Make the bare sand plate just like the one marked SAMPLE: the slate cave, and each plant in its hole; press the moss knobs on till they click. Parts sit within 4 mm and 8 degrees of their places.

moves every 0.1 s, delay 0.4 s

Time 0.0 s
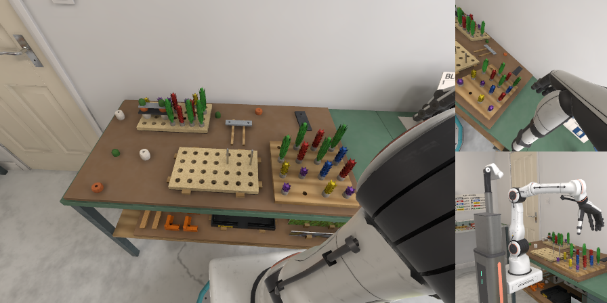C550 R624590330500600499492501600136t521485675i530648677m506649678r482650673l460647646e536532262

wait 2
Ri501500500m501500500r500485502l500497502
Ri503500500m502500500r501441491l502469509
Ri503500500m503500500r502417458l509424494
Rr503431425l510414454
Rr502469435l506446436
Rl501487452
Rr501500492l499502479
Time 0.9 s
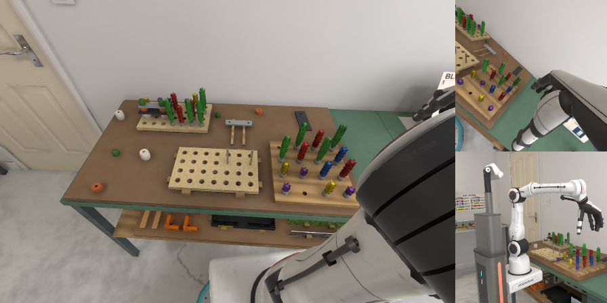C550 R624590330500600499492501600136t521485675i533648677m508649678r483588660l464608655e536532262

R499500500r501500497l501500495
Ri501500500l501500497 B501503499
Rl501500497 B502511497
Rl501501498 B505522493
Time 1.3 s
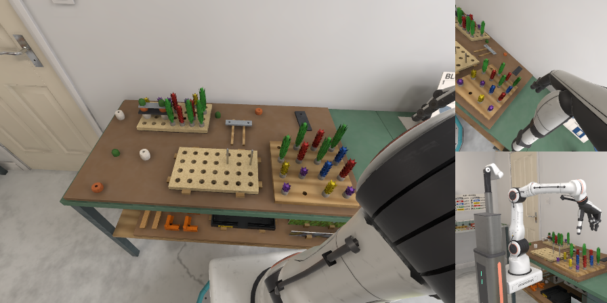C550 R624590330500600500492501600136t521484675i533648677m509649678r485557596l469555589e536532262

Rl501501498 B508533490
B510541487
B511550485
B513556483
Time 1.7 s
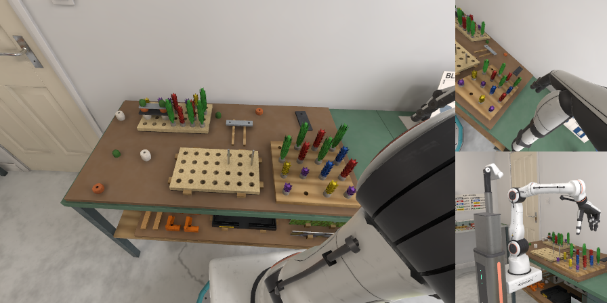C550 R624590330500600499492500600136t521484675i534648677m509649678r486557594l470555585e535532263

B515561481
B515563480
B515565480
R499499500 B515563481
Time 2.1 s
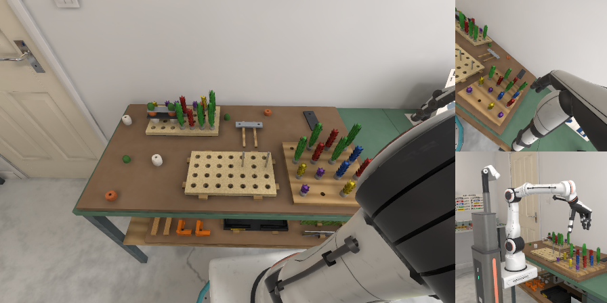C550 R624590330500600500492500600136t521484675i534648677m509649678r486557594l470556585e536532263

B515561481
B513555483
B511549485
B509540487
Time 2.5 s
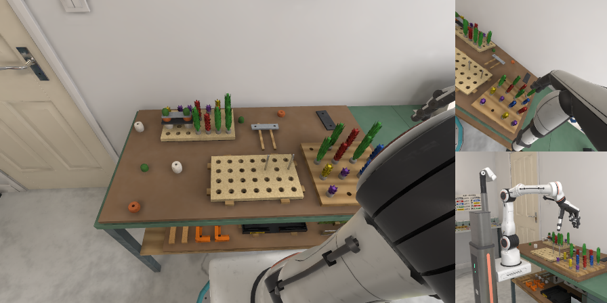C550 R624590330500600500492500600136t521484675i534648677m509649678r486557594l470556585e536532263

B507531490
B505521493
B503511497
hold
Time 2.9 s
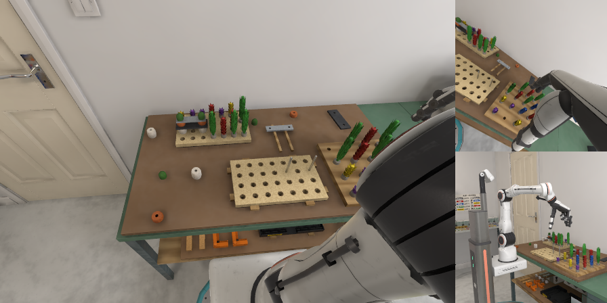C550 R625589330500600500492501600136t521484675i534648677m509649678r486557594l470556585e537532262

hold
hold
hold
hold
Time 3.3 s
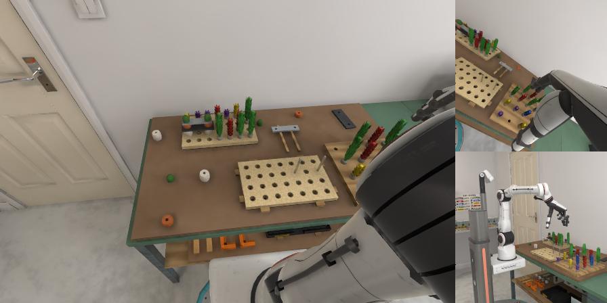C550 R625589330500600500492501600136t521484675i534648677m509649678r486557594l470556585e536532262

R499502500
R499509500e500509500
R500517500e500518500
R500524500e500522500
R499523500e500520500
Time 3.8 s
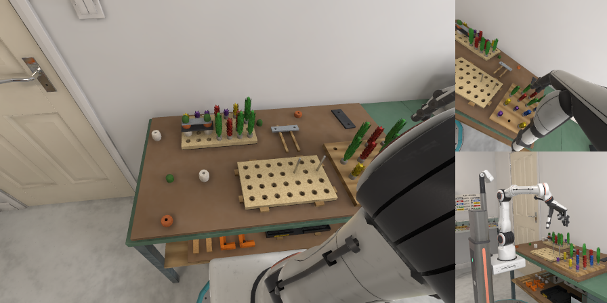C550 R624590330500600499492501600136t521484675i534648677m509649678r486557594l470556585e536532262

R499521500e500520500
R499520500e500521500
R500516500e500521500
R500508500e500515500
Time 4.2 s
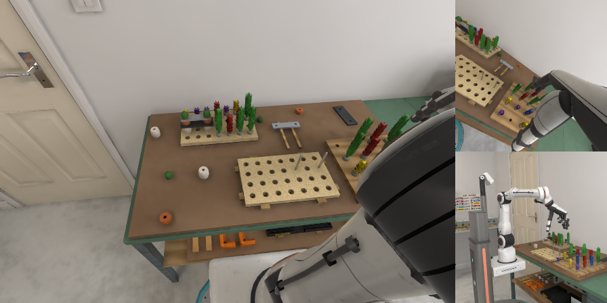C550 R624591330500600499492501600136t521484675i534648677m509649678r486557594l470556585e536533262

hold
hold
hold
hold
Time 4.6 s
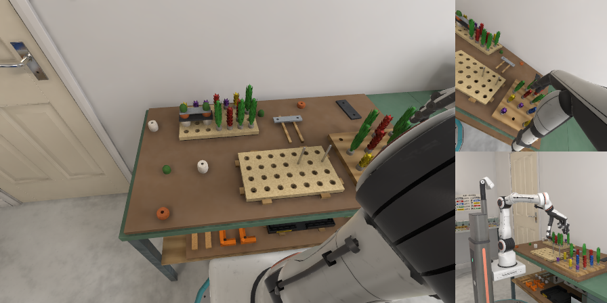C550 R624590330500600499492501600136t521484675i534648677m509649678r486557594l470556585e536533262

R499500500t500502501i500495501m500498500
R492500504500501500500t500507502i500490501m500493500
R484501511500502500500t500511502i500486501m500488500
R472502519500503500500t500510501i500489500m500488500
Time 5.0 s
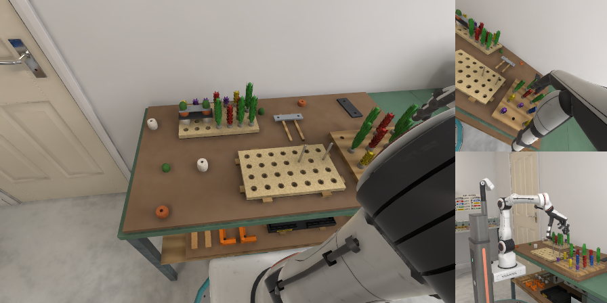C550 R624590330500600500492501600136t521484675i534648677m509649678r486557594l470556585e536532262

R462504524500504500500t500510500i500489500m500488500
R456504527500504499500t500509499i500490500m500488500
R454504528501504499500t500509500i500489500m500488500
R453504528501505500500t500510500i500489500m500488500
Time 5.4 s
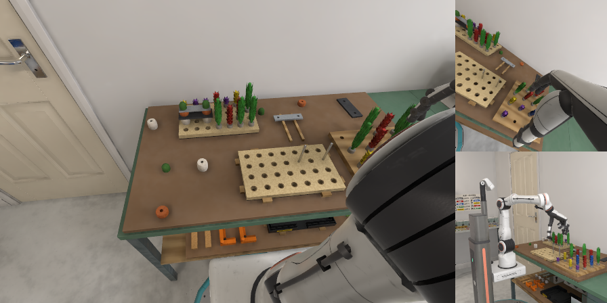C550 R618590335500600499495501600119t521495677i534633678m509637678r486557594l470556584e532532261

R453504527501505501500t500511500i500489500m500488500
R452504527501505500500t500510500i500489500m500488500
R451505527501505500500t500509500i500488500m500488500
R451505526501504500500t500510500i500489500m500488500
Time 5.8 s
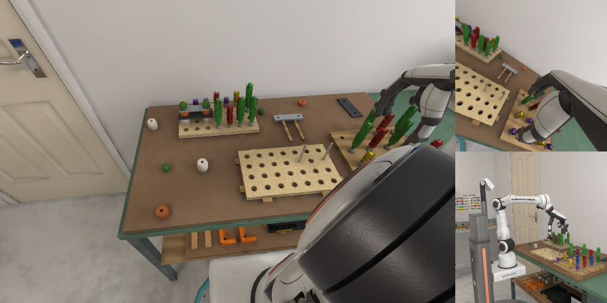C550 R599593347501600498502502600093t521506677i534619678m509622678r486557594l470556584e522534252

R452505525502504501500t500510500i500494500m500495500
R451504525502505501500t500510500i500496500m500495500
R450504525501505501500t500500499m500499500
R450504524501505500500t501511498i499493498m500492498r500501498l500500498
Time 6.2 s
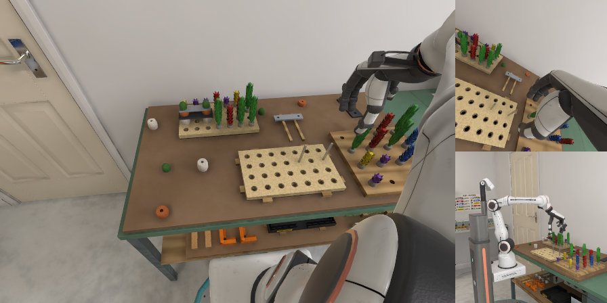C550 R578595359501600498509502600065t521519677i534605678m509607678r486557594l470556584e521535243

R449505524501505500500t500503500i500500499m500498500r499500500l500499500
R450505522501505501500t500504500i500502500r500500501l500500501
R450505522501504501500t500504500i500500501m500499500r500500501l500500501
R449505521501504501500t501516497i499492499m500493498r500501496l500501497
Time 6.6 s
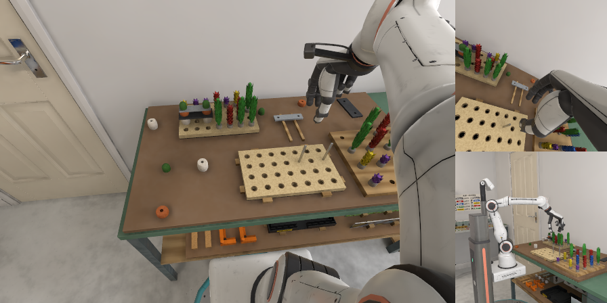C550 R557597370501600498517502599052t522527676i534599678m509601678r486557593l470556584e528535239

R450506520501505501500t499500500i500501500m500501500r499500500l501500500
R449505520501505501500t499495501r500500501l500500501
R450505518500505501500
R450505518500504501500
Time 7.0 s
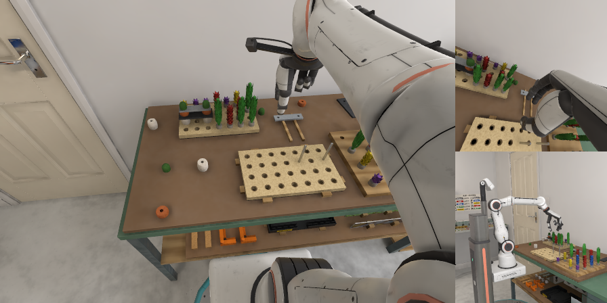C550 R535599380501600498524501597039t522537676i533597678m509597677r486557593l470556584e535534245

R449506518501504501500l501500500
R448506517501505501500
R449505516500505501500
R449505515500504501500
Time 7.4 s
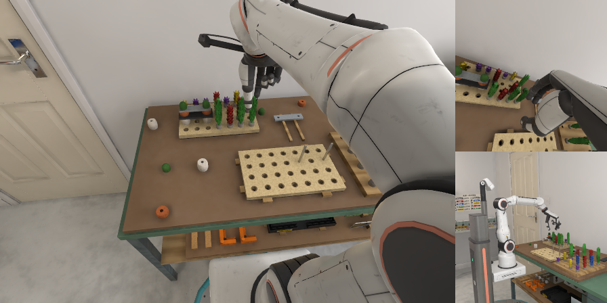C550 R513601389501600499531501595047t521532676i534601678m509601678r486557594l469556585e535532258

R450505514500504501500
R449505513500505501500
R448505513500505501500
R448507513500504501500
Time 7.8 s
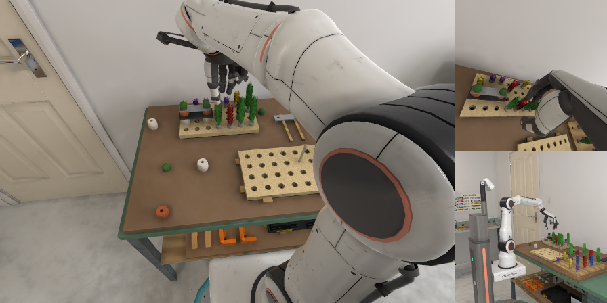C550 R490604397501600499539501592048t521532676i534601678m509601678r486557594l470556585e528533273

R450508512501504501500
R449509511501504501500
R450511510500504501500
R450515510500505501500
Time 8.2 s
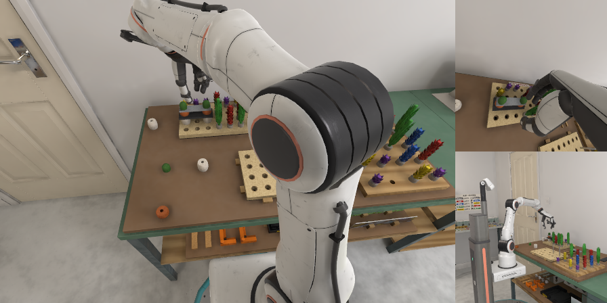C550 R468606403501600499546501589048t521532676i534601678m509601678r486557594l470556585e516538288

R451520509500504501500
R456525507500503501500
R462529506501503501500
R469534505501503501500
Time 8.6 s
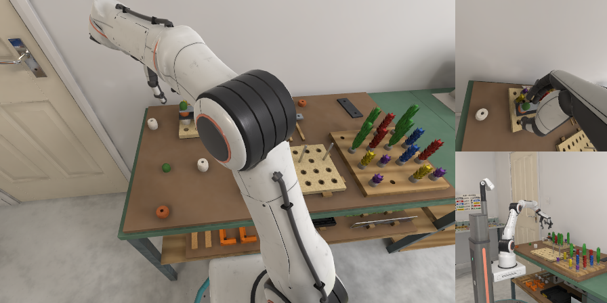C550 R445612409501600499552501585048t521532676i534601678m509601678r486557594l470556585e499550301

R479536503
R489532502500501501500
R496524501
R500515500
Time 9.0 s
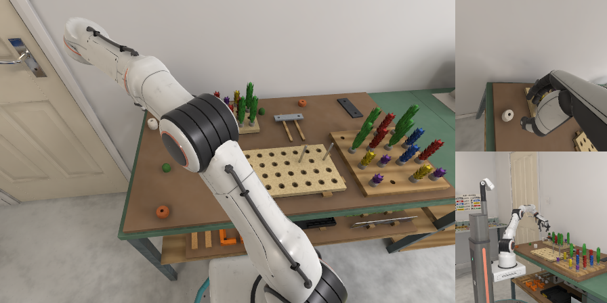C550 R428625412501600499557500582048t521532676i534601678m509601678r486557594l470556585e486565309

R501509499
R502504499
R501501499
hold
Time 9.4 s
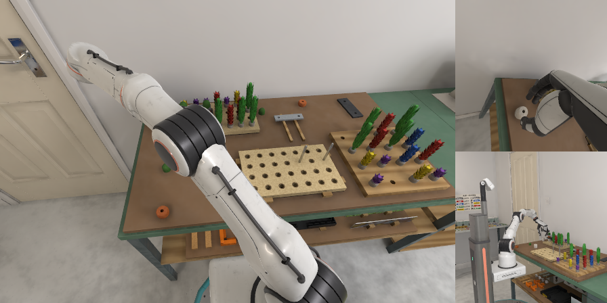C550 R424637413500600499557501582048t521532676i534601678m509601678r486557594l470556585e483569311

R501499499
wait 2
R501501499
R502506498
R502511498t500504500i500496500m500496500
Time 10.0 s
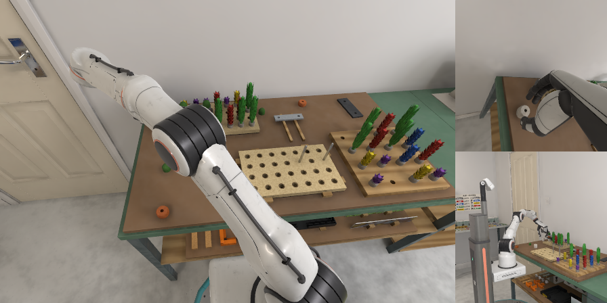C550 R424638413500600499557501582048t521532676i534601678m509601678r486557594l470556585e483568311

R501514499501500500500t500505500
R501514499t500505500i500496500m500496500
R501511499t500504500i500496500m500496500
R501506499t500504500i500496500m500496500
R501502499t500504500i500496500m500496500
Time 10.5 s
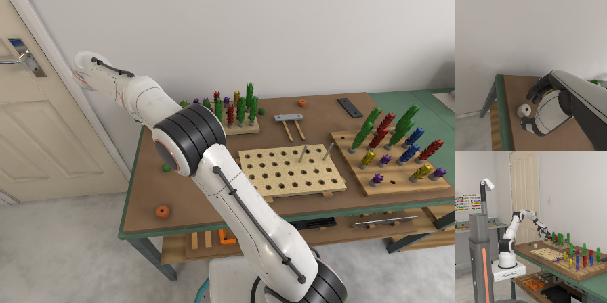C550 R424642413500600499557501582044t521534676i534599678m509599678r486557594l470556585e483568311

Rt500504500i500496500m500496500
Rt500504500i500496500m500496500
Rt500499500i500495500m500495500
Rt500505499i500498499m500498499r500500499l500500499
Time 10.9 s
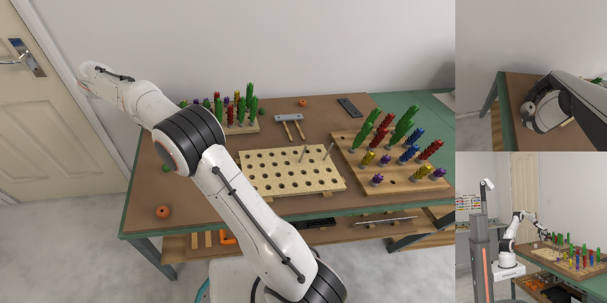C550 R424647412500600499557500582033t521539677i533594678m509594678r486557594l470556585e483569311

Rt501512497i499496498m500496498r500500496l500500497
Rt502520495i499493498m500494497l501500496
Rm500493497r500500496l501501496
R501495500t501518495i499491498m500492497r500500496l501501496
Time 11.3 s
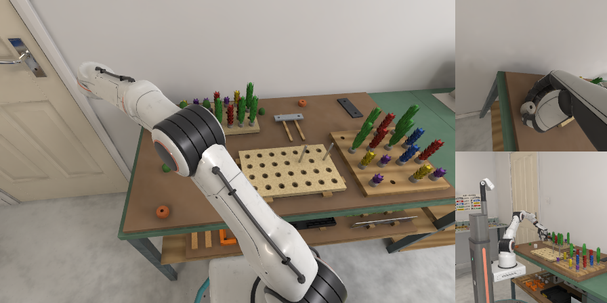C550 R424647412500600500557500582029t521540677i534590678m509590678r486557594l470556585e483569311

R502487500r500500496
R504475498i498490497r500501496l500501497
R509461496500502500500r499501496l500501497
R516455494500503500500
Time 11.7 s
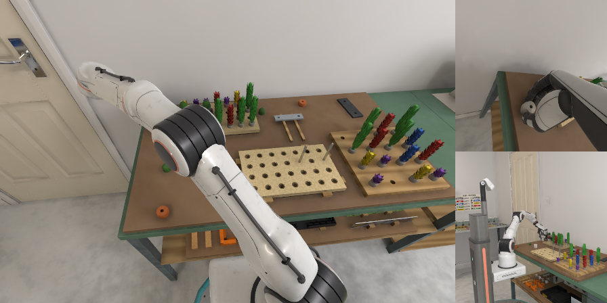C550 R424647412500600499557500582026t522544676i534591678m509590677r486557589l470556580e483569311

R526456490500504500500t502517495r499501496l500501497
R536459487500506500500
R543465484499508500500l500501497
R547474483499509500500r500502498
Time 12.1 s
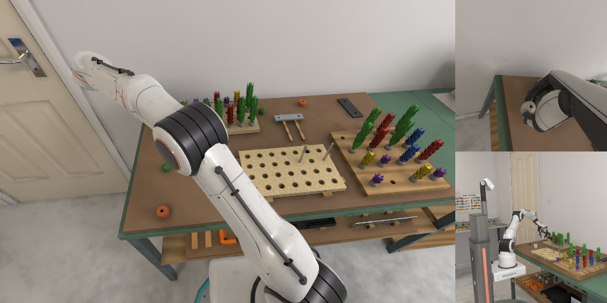C550 R427634412500600500559500581025t521544676i534591678m509590677r486558584l470558576e486564309

R550479481499509499500
R552483481499509499500
R553487481499510499500
R553491481499510499500
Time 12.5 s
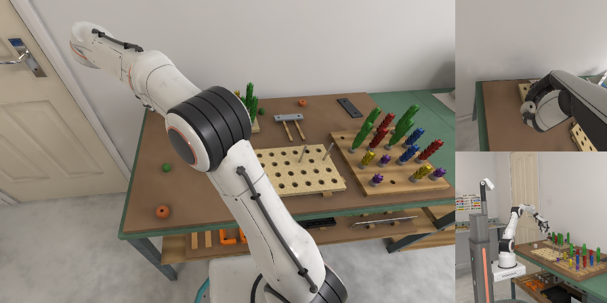C550 R442619406499600500566501575025t521544676i534591678m509590677r486559581l469559573e497551301

R553493480499510498500
R554493480499510498500
R555494480499510499500
R554495481499510499500
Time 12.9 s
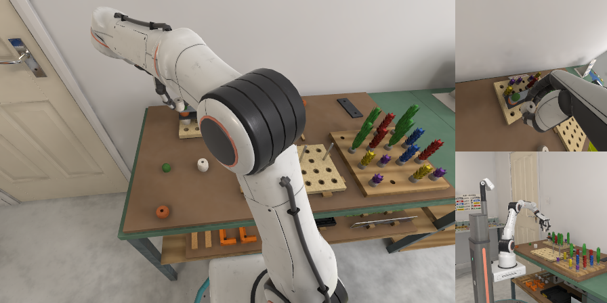C550 R464612397499600500576501565025t521544676i534591678m509590677r486560580l469559572e510541291

R553495481499510499500
R554494480499510498500
R554494480499510498500
R554495481500510499500
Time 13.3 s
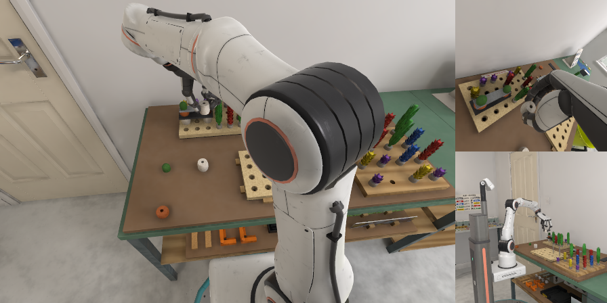C550 R487610389499600500585501553025t521544676i534591678m509590677r486560580l469559572e521535281

R553496481500510499500
R554496481499510498500
R554497481499510498500
R553499481499510499500
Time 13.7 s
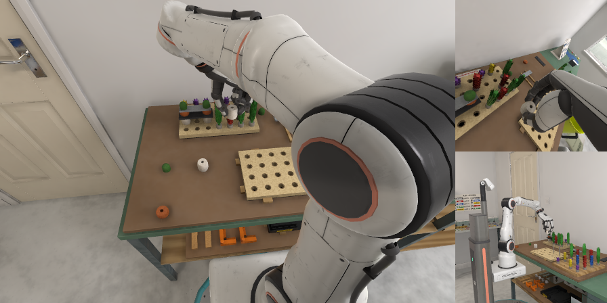C550 R510608380499600500591501540025t521544676i534591678m509590677r486560580l469559572e530533269

R554501481499510499500
R554503481499510498500
R551508482500509498500
R543513485500508498500
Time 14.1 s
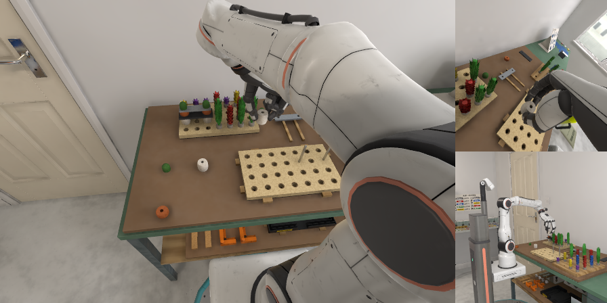C550 R532606372499600500596501527025t521544676i534591678m509590677r486560580l469559572e535532259

R531518489499506498500
R519521493499504498500
R508518497
R502512499
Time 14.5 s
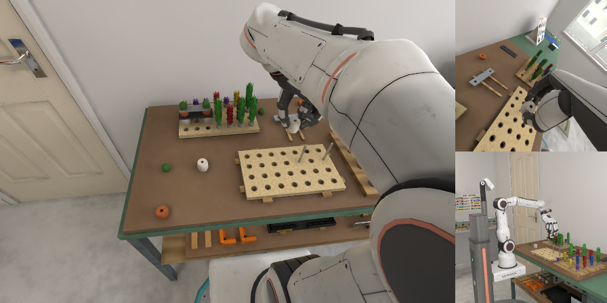C550 R554609363499600500599501514025t521544676i534591678m509590677r486560580l469559572e535533252

R501507500
R501503500
R500502500
hold
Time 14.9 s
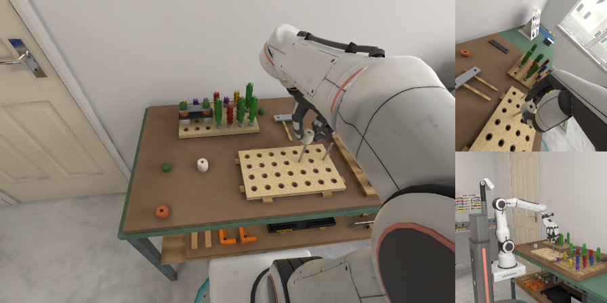C550 R561617361500600499600500509025t521544676i534591678m509590677r486560579l469559572e535533253

hold
hold
R501500499
R502501498
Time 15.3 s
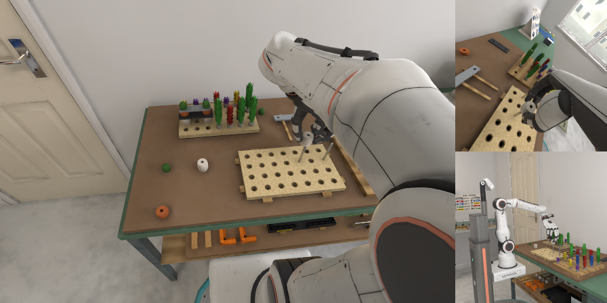C550 R561619361500600499600500509025t521544676i534591678m509590677r486560579l469559572e535533253

R502503498499500500500
R503505497
R503506498
R501505499
R500503500
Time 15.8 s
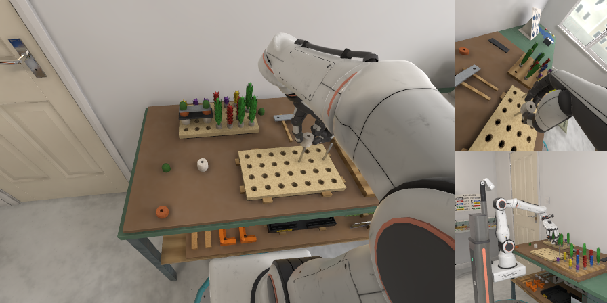C550 R561619360500600499600500509025t521544676i534591678m509590677r486560579l469559572e535533253

hold
hold
R500500500
R500507500
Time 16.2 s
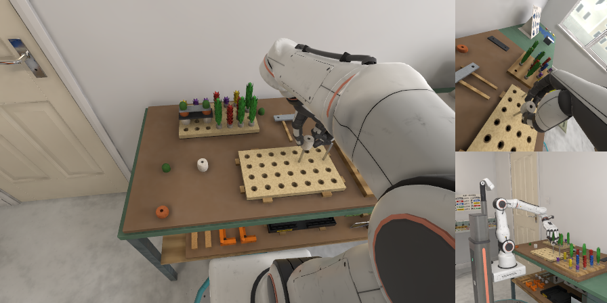C550 R562622360500600498600500509025t522544676i534591678m509590677r486560579l469559572e535533253

R500516499
R500523499
R500527500
R500529500
R500528500
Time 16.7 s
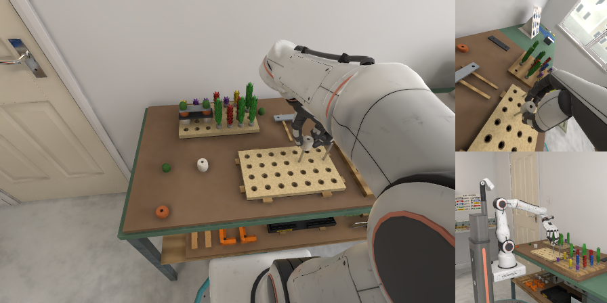C550 R562624360500600498600500509025t522544676i534591678m509590677r486560579l469559572e534533254

R500522500
R500515499
R500506500
hold
